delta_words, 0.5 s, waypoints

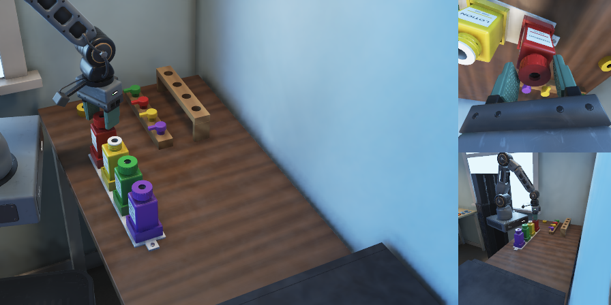R -261 834 1180, 0 100 1, -82 0 57, 51. Base. Camera 1728, 3 62 79, 100 -5 0

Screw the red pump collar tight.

R up 1 ccw 55 close 1 B500500500
